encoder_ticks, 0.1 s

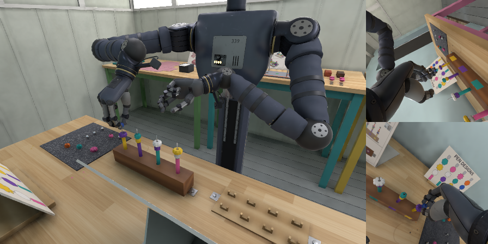R joints 78 57 -79 126 -130 85 -105, 504 -212 138, 0 -1 -100, 99 -12 0, 8, tips 15 35 124, 24 58 125, 7 57 125, -10 42 56, -22 42 51. L joints 41 18 -78 135 -12 -68 -26, 408 -97 169, 96 -11 -26, 12 99 0, 28, tips 15 -25 124, 24 -69 126, 6 -68 125, -10 -40 66, -21 -39 60. Torso joints 710. Base. Camera 885 204 407, -79 -41 -46, -45 89 -3
2939,2698,1150,3478,565,3014,852,8,15,35,124,24,58,125,7,57,125,-10,42,56,-22,42,51,2518,2253,1160,3586,1906,1275,1752,28,15,-25,124,24,-69,126,6,-68,125,-10,-40,66,-21,-39,60,710,0,0,2048

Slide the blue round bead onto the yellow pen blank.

2925,2699,1142,3477,548,3003,857,0,16,46,121,23,54,124,6,52,123,-10,42,57,-21,42,50,2518,2253,1160,3586,1906,1275,1752,28,15,-25,124,24,-69,126,6,-68,125,-10,-40,66,-21,-39,60,710,0,0,2048
